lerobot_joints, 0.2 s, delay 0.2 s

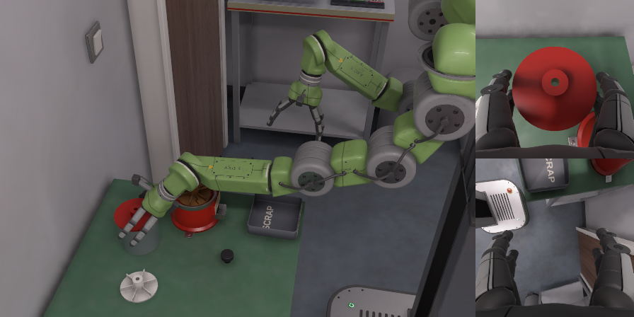R joints 2 -41 65 99 130 146 131, 393 -171 193, 18 14 -97, 98 -14 16, 126, tips 18 -74 147, 18 74 147, -18 74 147, -18 -74 147. L joints -2 27 30 28 14 -54 104, 770 169 89, 61 -3 -79, -4 -100 0, 126, tips 19 73 147, 18 -76 146, -18 -74 146, -18 74 147. Torso joints 785. Base. Camera 289 1171 1212, 15 -75 -65, -98 -19 -1
{"right_j1.pos": 1.9, "right_j2.pos": -41.5, "right_j3.pos": 64.7, "right_j4.pos": 99.2, "right_j5.pos": 130.3, "right_j6.pos": 146.4, "right_j7.pos": 130.7, "right_grip.pos": 100, "right_thumb_x.pos": 18.4, "right_thumb_y.pos": -73.8, "right_thumb_z.pos": 146.7, "right_index_x.pos": 18.4, "right_index_y.pos": 73.7, "right_index_z.pos": 146.7, "right_middle_x.pos": -18.4, "right_middle_y.pos": 73.7, "right_middle_z.pos": 146.7, "right_ring_x.pos": -18.4, "right_ring_y.pos": -73.7, "right_ring_z.pos": 146.7, "left_j1.pos": -2.3, "left_j2.pos": 26.5, "left_j3.pos": 29.7, "left_j4.pos": 27.7, "left_j5.pos": 14.5, "left_j6.pos": -53.5, "left_j7.pos": 103.9, "left_grip.pos": 100, "left_thumb_x.pos": 18.5, "left_thumb_y.pos": 73.3, "left_thumb_z.pos": 146.6, "left_index_x.pos": 18.4, "left_index_y.pos": -75.8, "left_index_z.pos": 146.5, "left_middle_x.pos": -18.4, "left_middle_y.pos": -74.1, "left_middle_z.pos": 146.4, "left_ring_x.pos": -18.4, "left_ring_y.pos": 73.6, "left_ring_z.pos": 146.6, "t1.pos": 785.4, "forward.pos": 0.0, "left.pos": 0.0, "turn_left.pos": 0.0}

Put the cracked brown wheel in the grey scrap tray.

{"right_j1.pos": 1.9, "right_j2.pos": -41.4, "right_j3.pos": 64.7, "right_j4.pos": 99.2, "right_j5.pos": 130.3, "right_j6.pos": 146.4, "right_j7.pos": 130.7, "right_grip.pos": 100, "right_thumb_x.pos": 18.4, "right_thumb_y.pos": -73.8, "right_thumb_z.pos": 146.7, "right_index_x.pos": 18.4, "right_index_y.pos": 73.6, "right_index_z.pos": 146.7, "right_middle_x.pos": -18.4, "right_middle_y.pos": 73.6, "right_middle_z.pos": 146.7, "right_ring_x.pos": -18.4, "right_ring_y.pos": -73.6, "right_ring_z.pos": 146.7, "left_j1.pos": -2.3, "left_j2.pos": 23.1, "left_j3.pos": 36.9, "left_j4.pos": 30.3, "left_j5.pos": 16.8, "left_j6.pos": -61.3, "left_j7.pos": 106.4, "left_grip.pos": 100, "left_thumb_x.pos": 18.5, "left_thumb_y.pos": 74.3, "left_thumb_z.pos": 146.6, "left_index_x.pos": 18.4, "left_index_y.pos": -74.5, "left_index_z.pos": 146.8, "left_middle_x.pos": -18.4, "left_middle_y.pos": -73.7, "left_middle_z.pos": 146.2, "left_ring_x.pos": -18.4, "left_ring_y.pos": 73.9, "left_ring_z.pos": 146.5, "t1.pos": 785.4, "forward.pos": 0.0, "left.pos": -0.1, "turn_left.pos": 0.0}
